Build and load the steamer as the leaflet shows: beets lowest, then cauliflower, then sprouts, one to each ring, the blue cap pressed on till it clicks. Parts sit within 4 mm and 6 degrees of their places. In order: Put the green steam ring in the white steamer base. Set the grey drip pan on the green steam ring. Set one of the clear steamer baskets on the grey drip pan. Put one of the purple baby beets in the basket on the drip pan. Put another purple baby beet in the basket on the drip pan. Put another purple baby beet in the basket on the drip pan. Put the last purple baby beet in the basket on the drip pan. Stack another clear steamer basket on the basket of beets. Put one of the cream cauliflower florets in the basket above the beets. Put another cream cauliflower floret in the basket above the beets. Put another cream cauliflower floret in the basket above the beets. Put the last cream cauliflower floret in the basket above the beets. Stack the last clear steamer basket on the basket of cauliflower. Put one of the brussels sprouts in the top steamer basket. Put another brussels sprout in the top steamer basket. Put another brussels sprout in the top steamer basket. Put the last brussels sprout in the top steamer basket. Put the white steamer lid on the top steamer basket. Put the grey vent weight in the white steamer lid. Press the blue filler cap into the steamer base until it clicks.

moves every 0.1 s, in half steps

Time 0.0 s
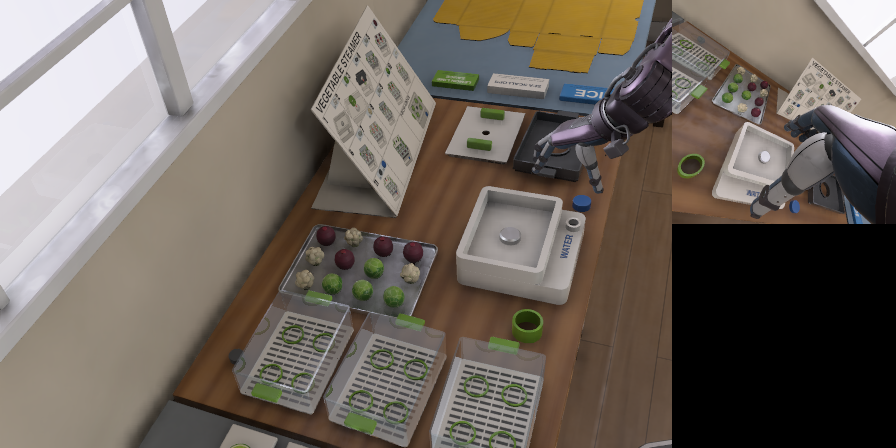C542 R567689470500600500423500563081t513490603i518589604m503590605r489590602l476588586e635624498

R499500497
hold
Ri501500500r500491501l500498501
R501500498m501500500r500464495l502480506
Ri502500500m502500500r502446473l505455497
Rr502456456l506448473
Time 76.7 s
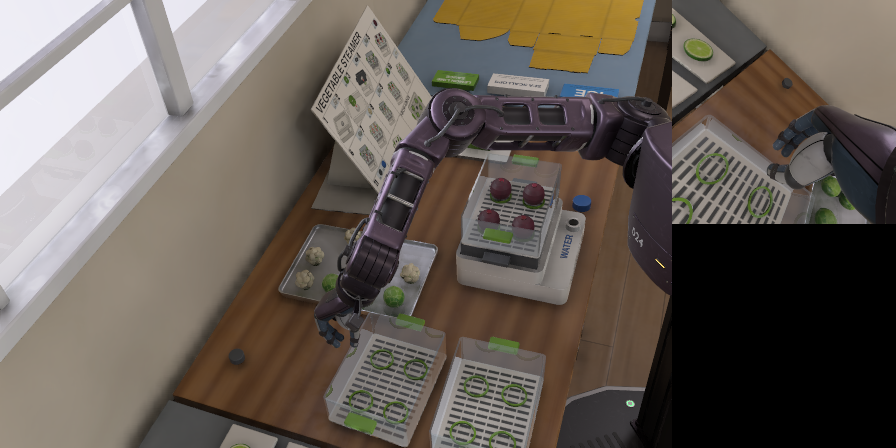C542 R476738438517598492411519542016t513525604i520554606m505554605r492534556l482533550e525671487

R501504498
R501526498
R501548498
R501556498501500503500
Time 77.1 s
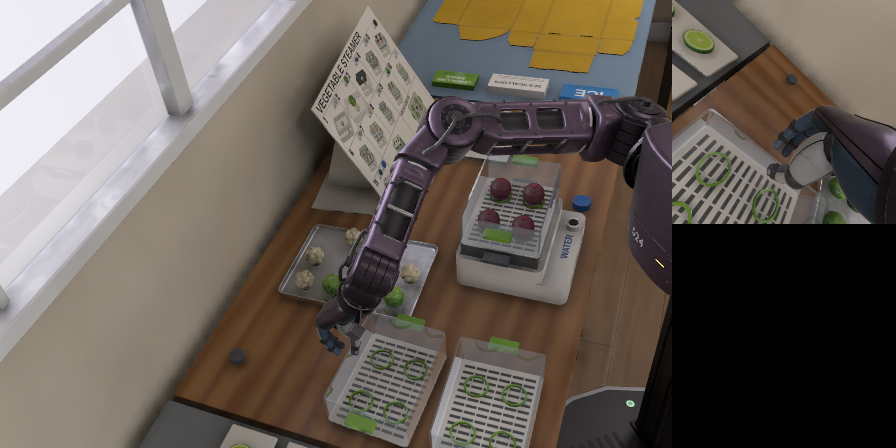C542 R476745438517598492411519542016t513525604i520554606m505554605r492534556l482533550e525674487

R503550499e495526491
R503528499e497514492
R503510499e500502496
hold
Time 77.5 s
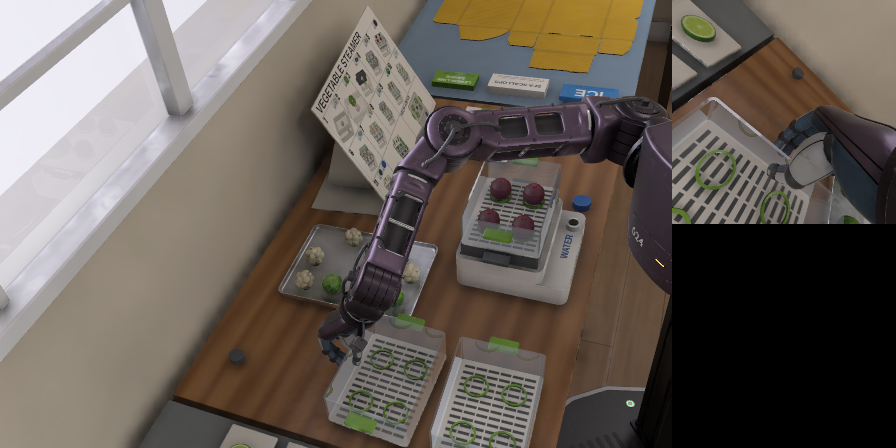C542 R475750438516598492411518542016t513525604i520554606m505554605r492534556l482533550e524678485

hold
Rt500505500i500494500m500495500
hold
Rt500505500i500493499m500494499
Rt500504500i500493499m500494499
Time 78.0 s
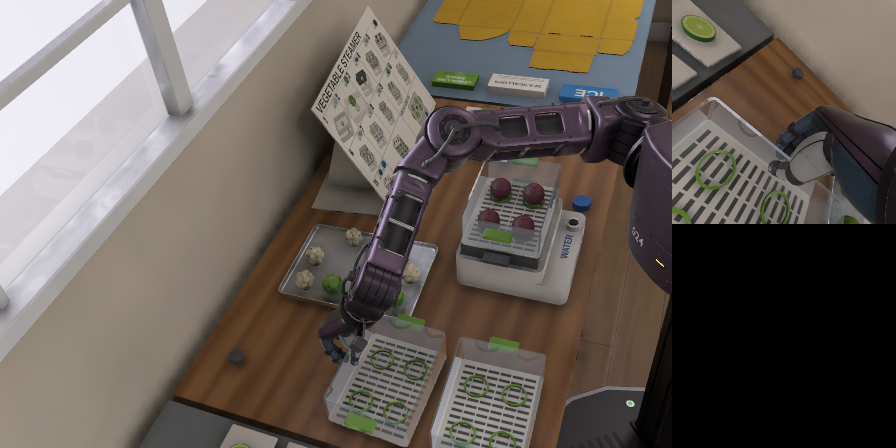C542 R475750438516598492411518542007t513529604i520548606m505549605r492534556l482533550e524678485

Rt500504500i500494500m500495500
Rt500504500m500496500
Rt500501500i500498499m500499500
Rt501513495i498493496m500495497r500500498l500500499
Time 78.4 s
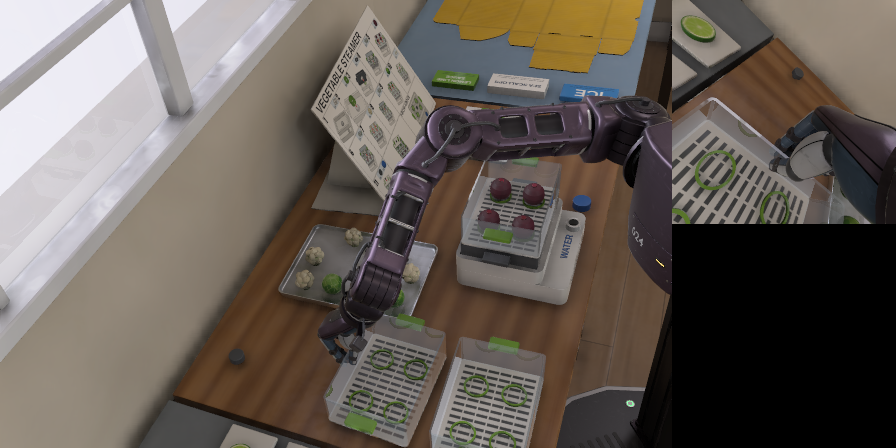C542 R475750438516598492411518542001t513531605i520544606m505545605r492534556l482533550e524677485

Rt503525487i496487493m499490493l500500498
Rt505533480i495484491m499486491r500500497
Rt505531482l501500498
Rt505531482i497482491r500500498l501500498
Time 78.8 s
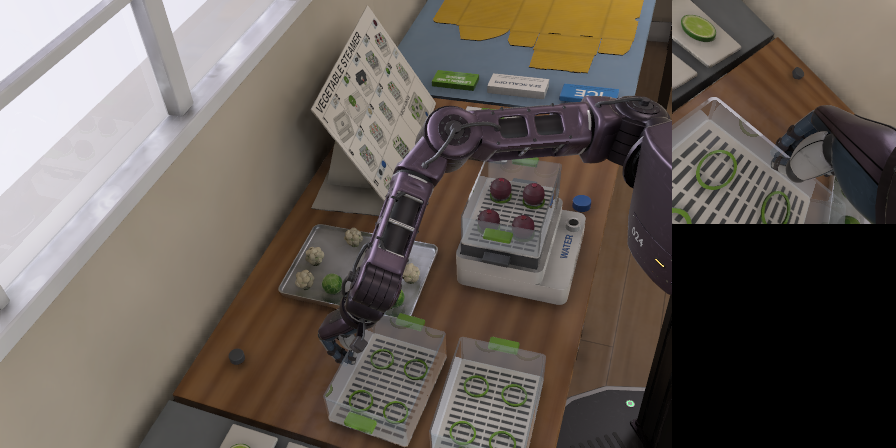C542 R475751438516598492411518542000t513534604i520543605m504544604r492533553l482533548e524678485

Ri495483491r500500498
Rr500500498l500500498
hold
R503494499r500500498l500500498
R504476500
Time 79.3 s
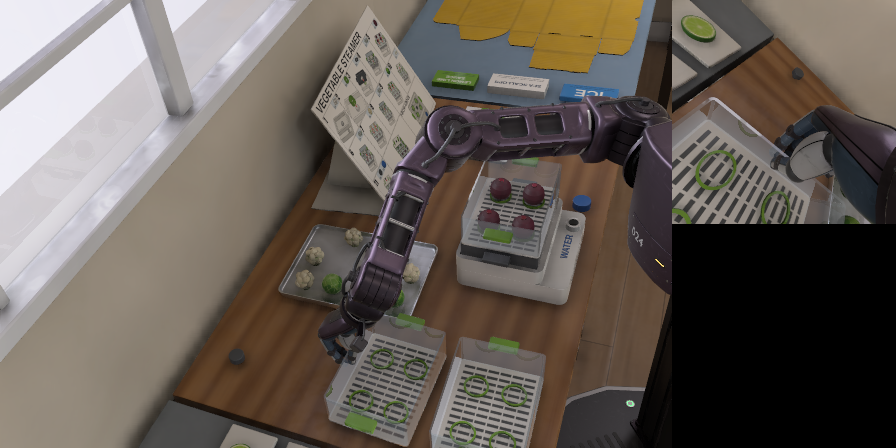C542 R476750438516598492411517542000t513533604i521543605m504543604r492533550l482533545e524677485

R508452501
R516430503m500487493r500501498l500501498
R526416505
R538412508e517436525
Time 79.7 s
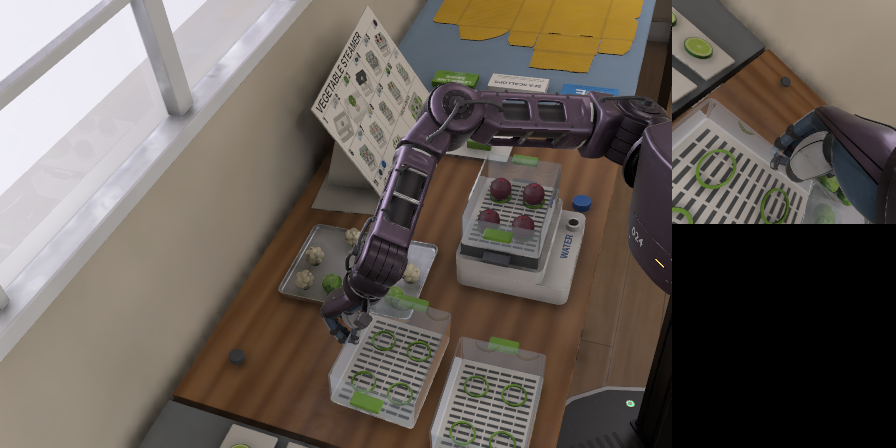C542 R479736439515599492411517542000t513533604i521543605m505544604r492534548l482534543e525670489

R550414511e527422523
R560422513e532422523
R566426514r500501499l500501499e539420521
R568430514e540428524
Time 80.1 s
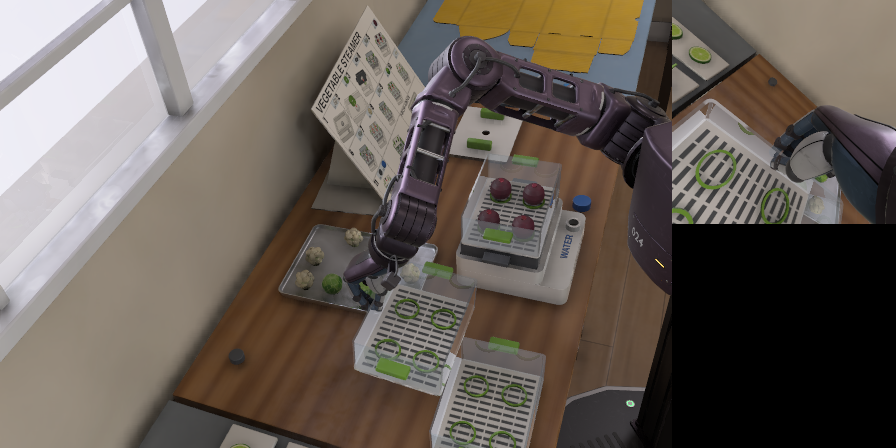C542 R491720442515599492411517542000t513533604i521543605m505544604r492535548l482535543e532653494

R570432515e545430522
R570432515e549432522
R567434516r499501500e550440524
R562440514e551444518
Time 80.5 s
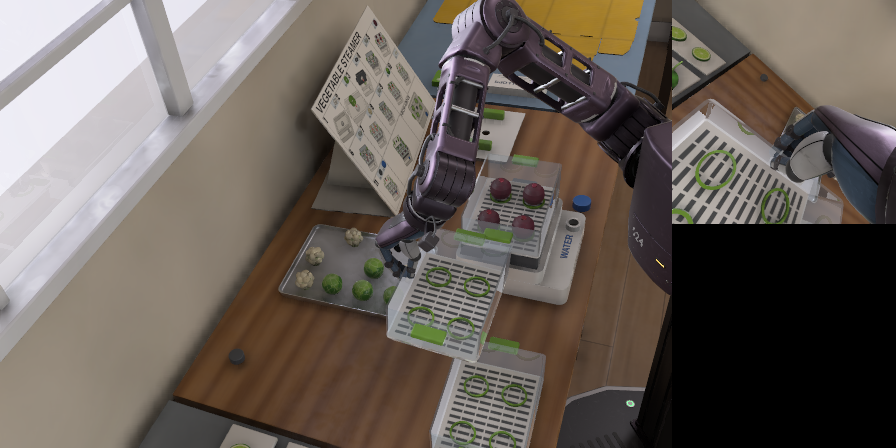C542 R504707445515599492411517541000t513533604i521543605m505544604r491535547l482535542e542639499

R550452511e545456511
R531470505e528474506
hold
hold
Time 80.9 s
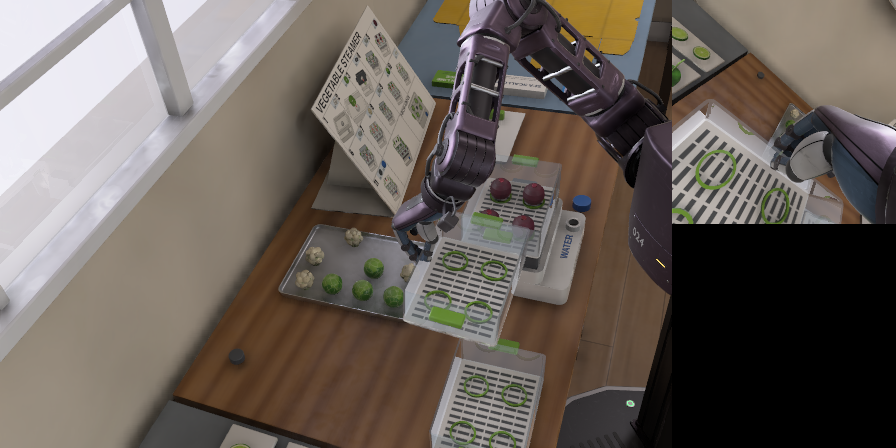C542 R510702447515599492411517542000t513533604i521543605m505544604r491536547l482535542e548633501

hold
R503498499499500497500
B500499500
B497493497
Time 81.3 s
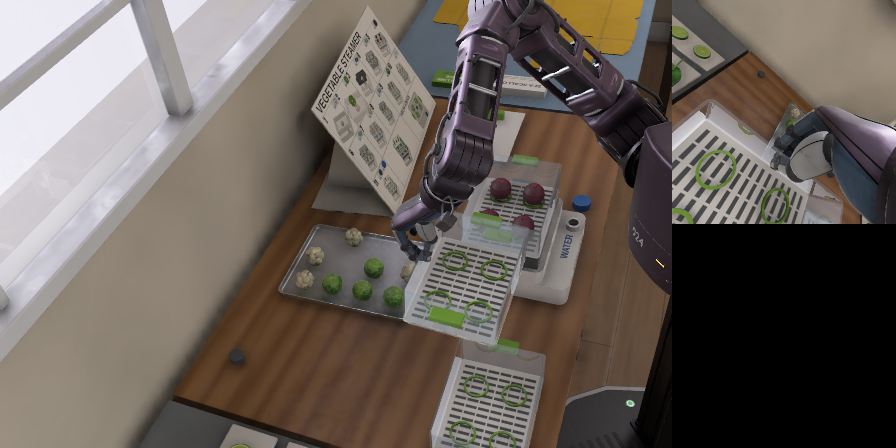C542 R509702447516598492411518542000t513533604i521543605m505544604r491536547l482535542e548633501

B491481492
B485467486
B480455482
B476448478
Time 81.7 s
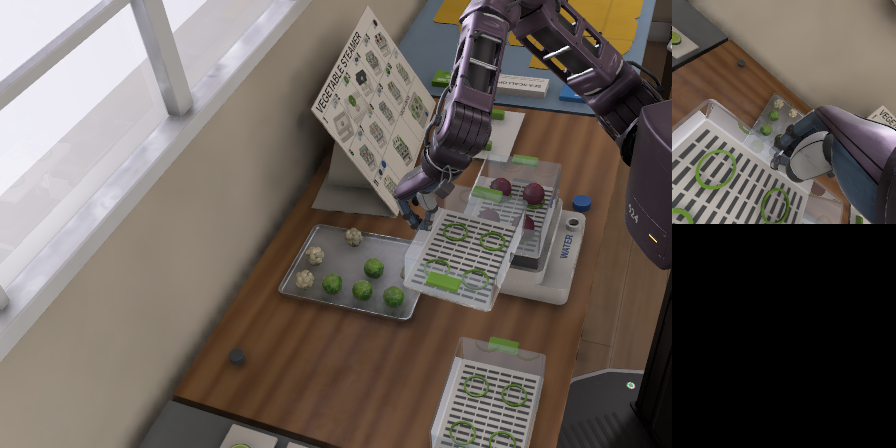C542 R512702468516598492413518545000t513533604i521543605m505544604r491536547l482535542e552633518

B475445477
B475446477
B478451480
B482460483
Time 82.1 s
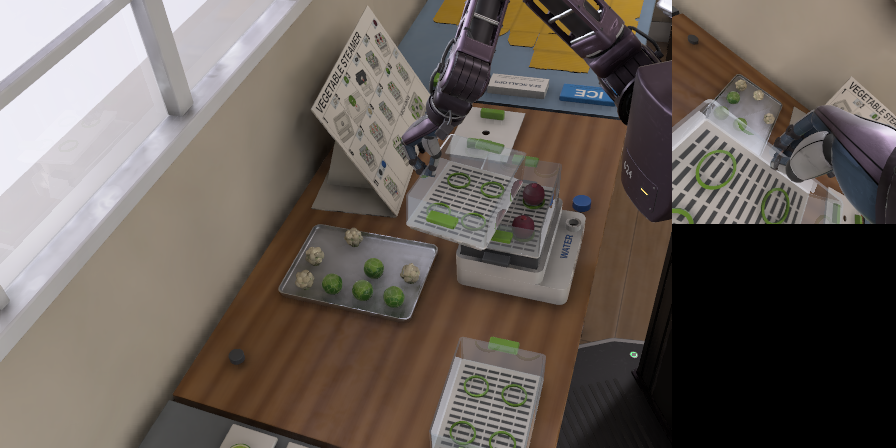C542 R517702500515598490416518551000t513533604i521543605m505544604r491536547l482535542e560634546

B487471488
R500500491 B493485494
Ri494482491
hold
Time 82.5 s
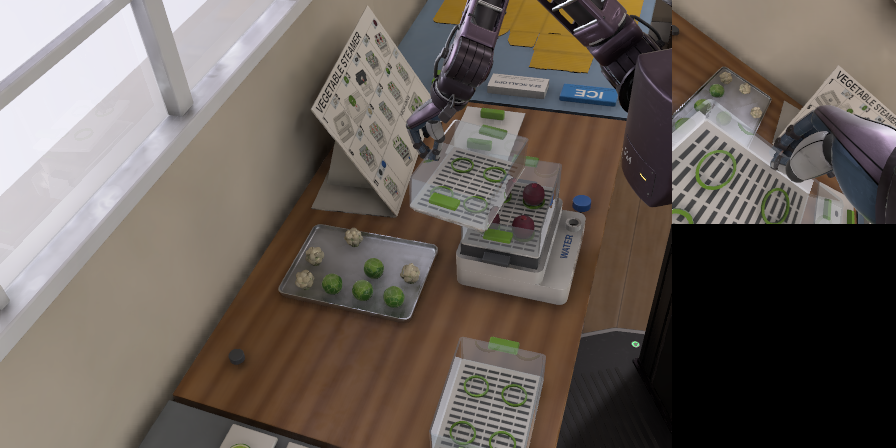C542 R518702507515598490417518552000t513533604i520543605m505544604r491536547l482535542e563633556

hold
hold
hold
hold
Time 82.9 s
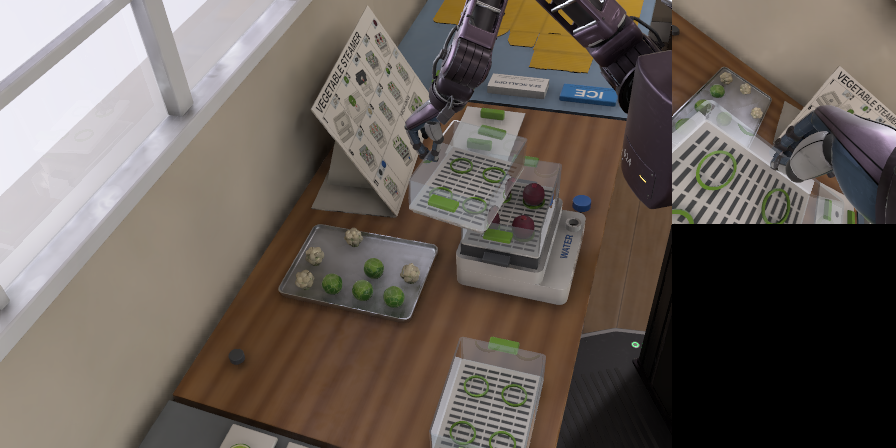C542 R518702507515598490417518552000t513533604i520543605m505544604r491536547l482535542e563634556

hold
R522498499503496499500
R544498504503492499500
R566498509505488498500
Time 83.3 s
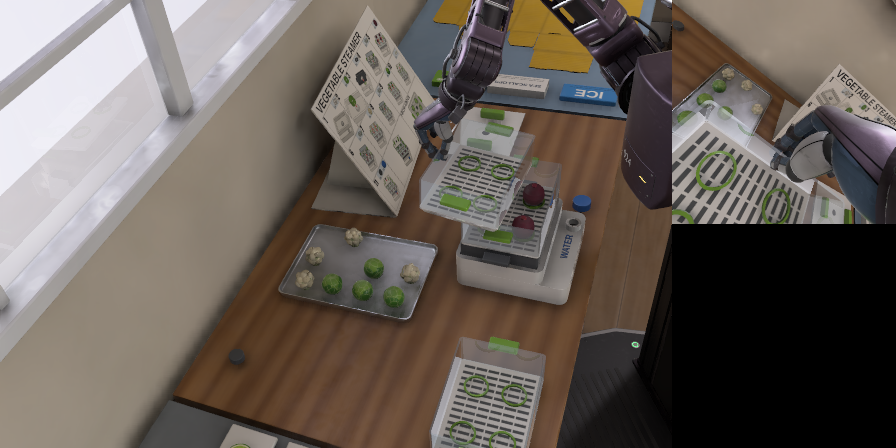C542 R523702508516598492415517549000t513533604i520543605m505544604r491536547l482535542e564632557

R577498510508486497500
R571498507508488497500
R557498505505490498500e527482508
R534500502e518488504
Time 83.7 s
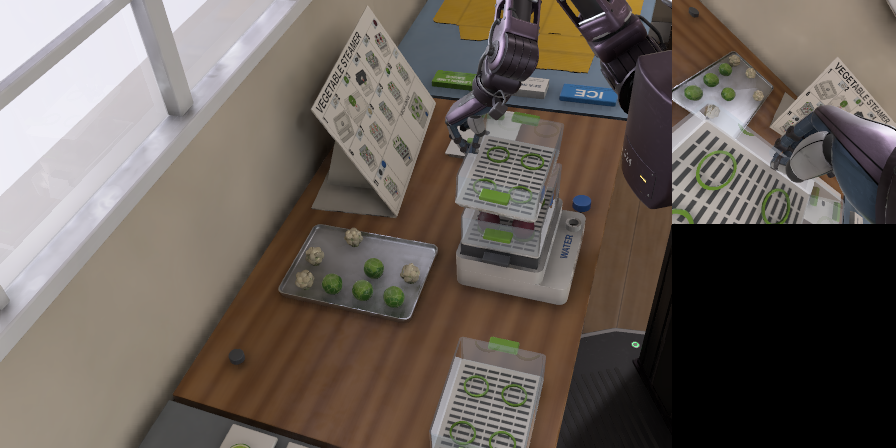C542 R536702510516599498411516543000t513533604i520543605m505544604r491536547l482535542e570629560

Re506496501
hold
Rt505532481i495482490m499488493
hold
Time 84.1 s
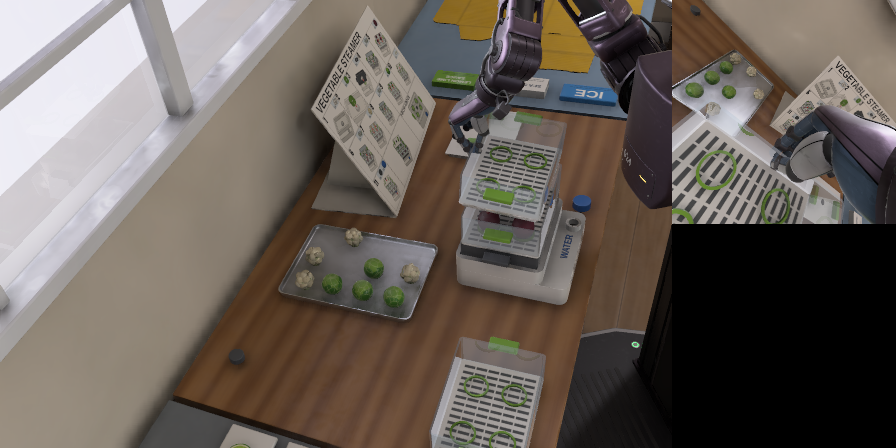C542 R537702510517599498411516543000t513533604i520543605m506544604r491536547l482535542e571628560

hold
hold
R502498496
hold
hold
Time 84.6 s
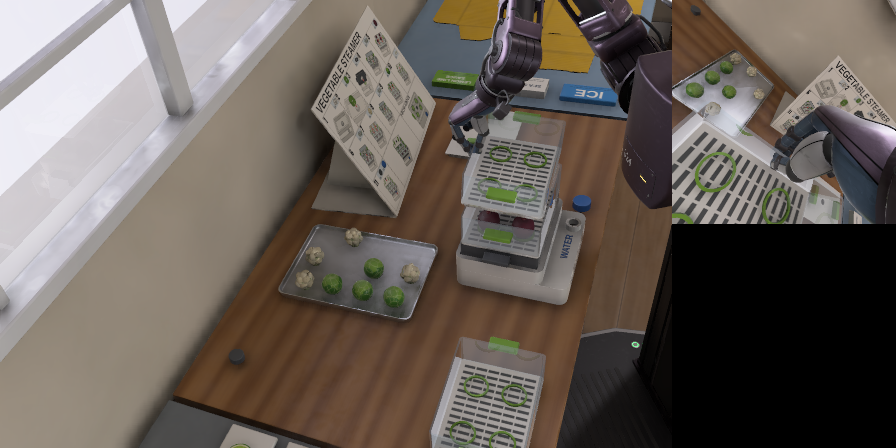C542 R537702510517599498411516543000t513533604i519542605m507544604r491536547l482535542e571628560

hold
R503512499502502501500
R503524499504506500500
R502526496
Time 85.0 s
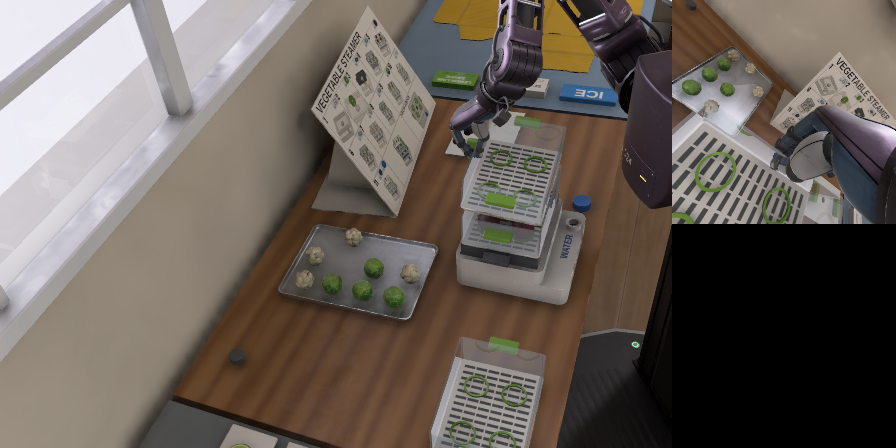C542 R537705510517599499412515545000t513533604i519542605m507544604r491536547l482535542e570628558

R502516496
R503508493500500500500
R507504490
R503506493496500498500
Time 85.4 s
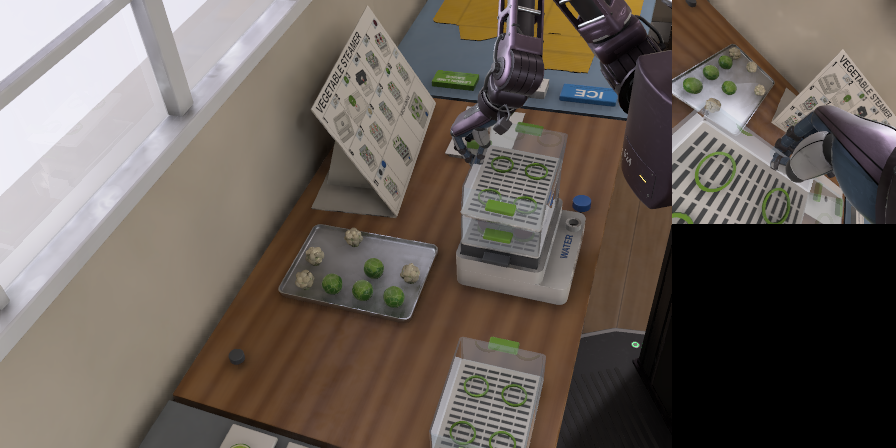C542 R538708509516599500412515545000t513533604i519542605m507544604r491536547l482535542e569629556

R500512500493500495500
R498516505490500493500
R498516505490500493500
R498510504
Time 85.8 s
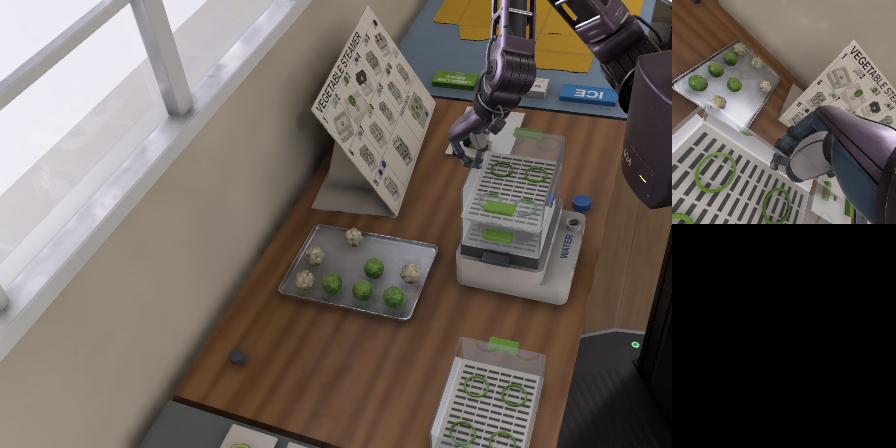C542 R537711510520598493413521544000t513533604i519542605m507544604r491536547l482535542e567631560

R500504500
hold
hold
R501500498500498500500t504525487i497487493m498491495
Rt501509497i499496498m499497499
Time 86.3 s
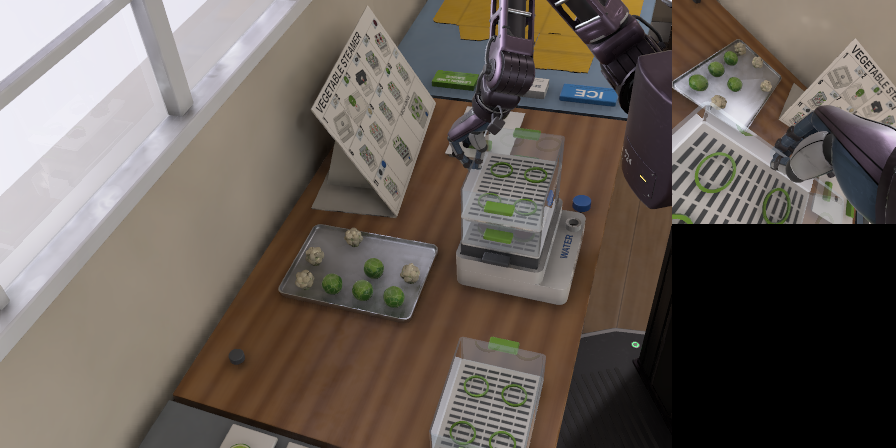C542 R537711510520598493413521544000t513533604i519542605m507544604r491536547l482535542e566632560

R501498498500500500500t500499500i500501500m500501500
R501492498t500497500i501503500m500503500
R501472498t500496500i500505500m501505500
R497450497500498500500t500484500i502519500m500517500r500500501l500499503
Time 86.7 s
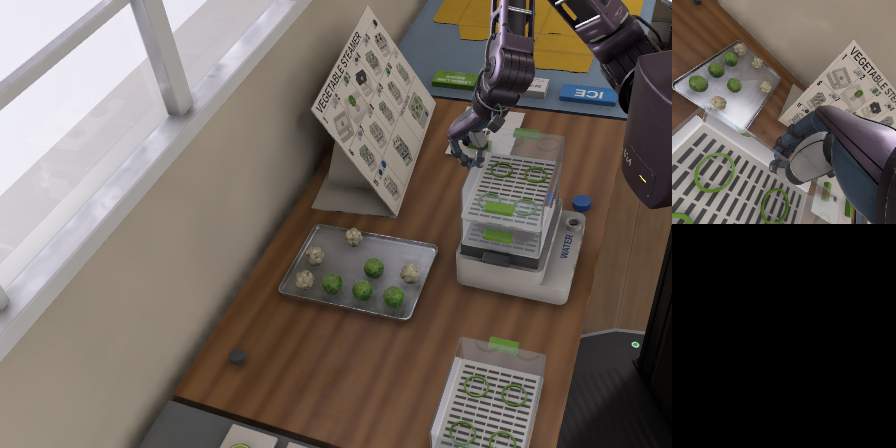C542 R537709510520598493413521544004t512529604i519545605m507546604r491536547l482535542e567631561

R480436500504486502500t500477499i500523500m500518500r500498505
R459444504505472502500t500483500i500518500m499518501r500499504l501498505
R437486505507460505500t500492500l500499502
R424536508508454508500m499505500r500500502l501498503e464534513
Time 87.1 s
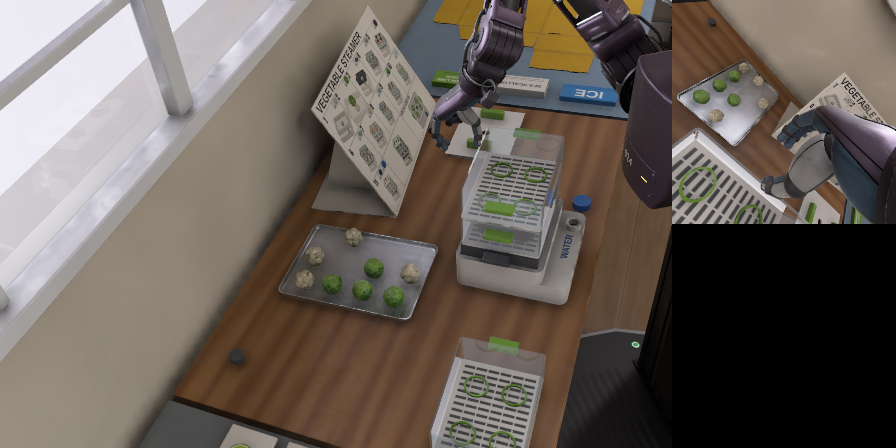C542 R529700511519598500406518529044t512510604i520567605m506567605r491534551l482533547e567632565

R420564509508452508500i500501500l501499502e456544511
R424572508508452508500m499500500e447560521
R427576507505450509500r500500502e439584534
R428576510504452511500l500500501e445590537
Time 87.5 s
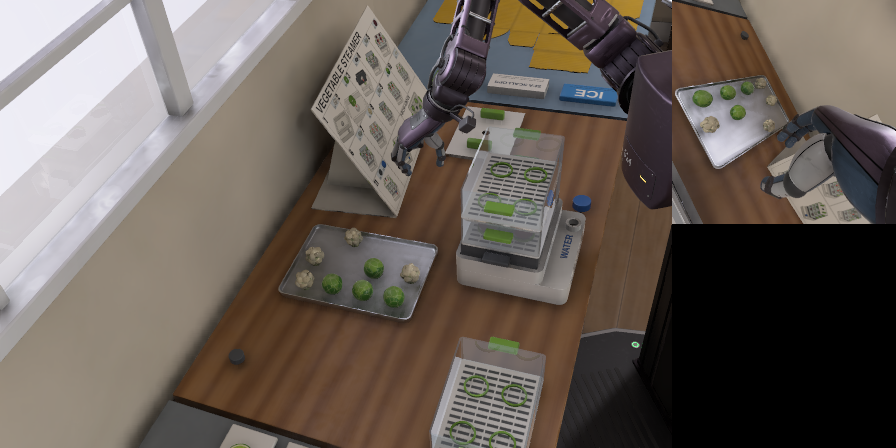C542 R515711513514599509401514500045t512510605i520568605m505568605r491534553l482532549e557645569

R425578511504452511500e452594534
R426576509502452510500r500500501e461590529
R428576510502452510500l500501501
R428576510501452512500r500500501
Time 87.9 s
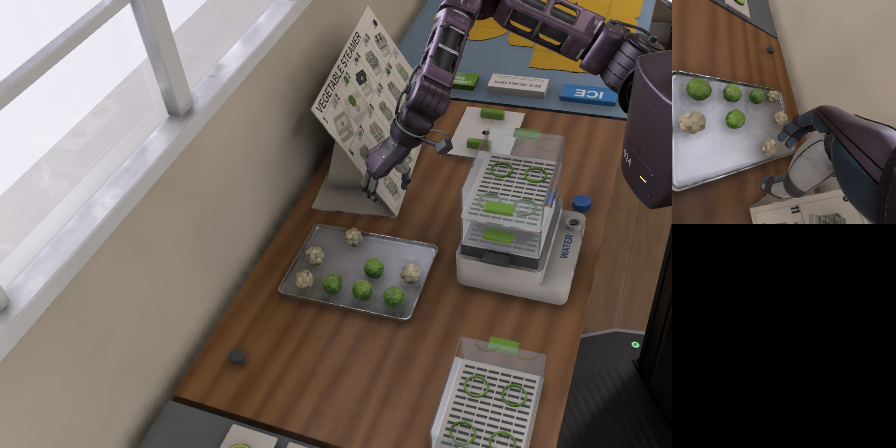C542 R497729516502599515408508463045t512510605i520568605m505568605r491534555l482532550e548662575

R428576510500452511500
R431572509500454511500
R437564509498460510500e483574504
R449552506498466510500e487566501
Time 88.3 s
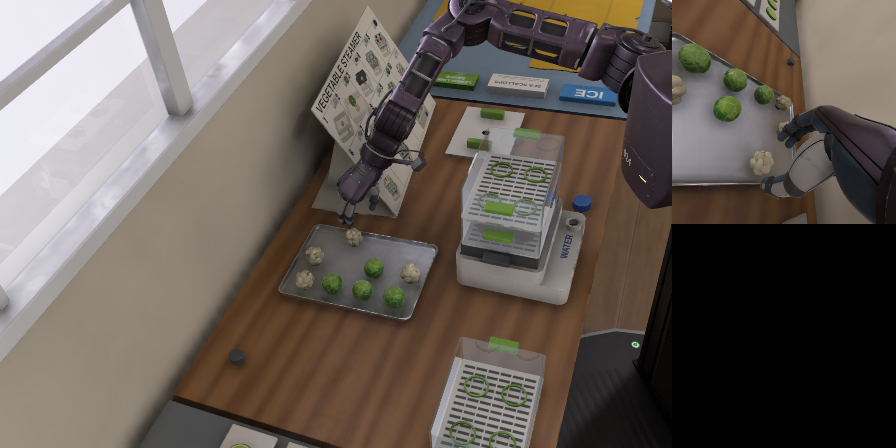C542 R482744518491599514424503435045t512510605i520568605m505568605r491534555l482533550e544676575

R472532505e494536499
R492510499498494504500
R503500497499498502500
hold
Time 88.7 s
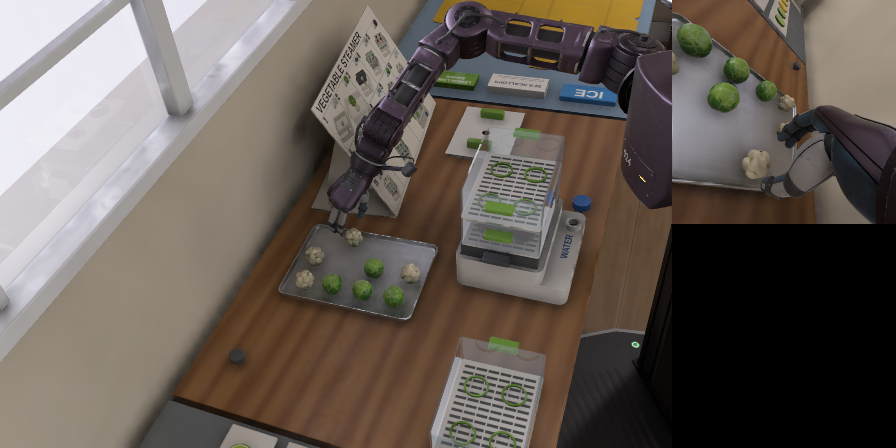C542 R477748519487598513429500429045t512510605i520568605m505568605r491534555l482533550e543681575

hold
R502520496500502500500
R502540496500504500500
R503548497
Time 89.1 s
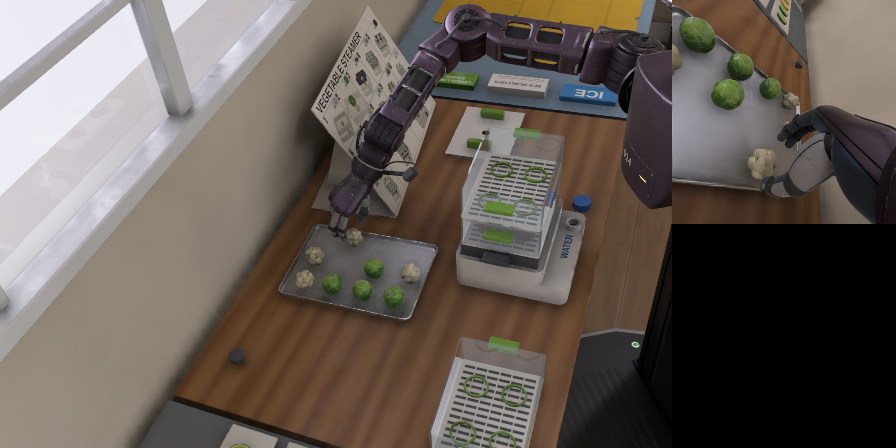C542 R478752519487598513429500430045t512510605i520568605m505568605r491534555l482533550e542683574

R503540499500502500500
R503524499
hold
hold
